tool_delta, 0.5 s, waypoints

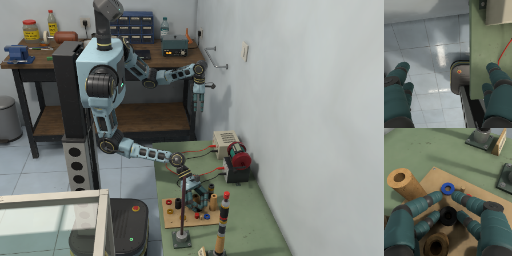R 88 1034 1064, 48 67 -57, -77 0 -64, 12, tips 19 -16 128, 19 13 128, -19 21 130, -19 -20 130. L 78 880 1714, 0 100 0, 4 0 -100, 112, tips 19 66 131, 19 -66 131, -19 -66 131, -19 66 131. Base. Camera 1810, 3 52 85, 100 -5 0

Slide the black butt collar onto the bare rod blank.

R522500480499500501512t500495503i500508504m500500501r500499501 L500500499 B500500500
